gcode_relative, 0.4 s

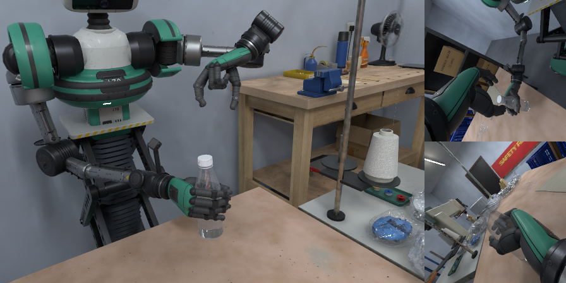R 570 92 108, 46 88 -10, 89 -45 10, 12, tips 17 36 120, 21 66 123, 4 61 122, -12 68 122, -28 93 108. L 478 141 293, 22 -28 -93, 40 90 -18, 60, tips 15 -9 125, 23 -84 126, 6 -84 125, -10 -40 66, -21 -39 59. Camera 1102 -283 474, -79 51 -35, 55 83 -3

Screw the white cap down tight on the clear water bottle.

T1 G91 G1 X-0.3 Y-0.7 Z-3.0 A0.0 B0.0 C0.0 S0.0
T1 M100 (thumb) 0.2 -2.2 1.6
T1 M100 (index) 0.5 1.5 0.7
T1 M100 (little) 0.0 2.4 -1.3
T2 G91 G1 X0.1 Y0.4 Z0.7 A0.0 B0.0 C0.0 S59.8
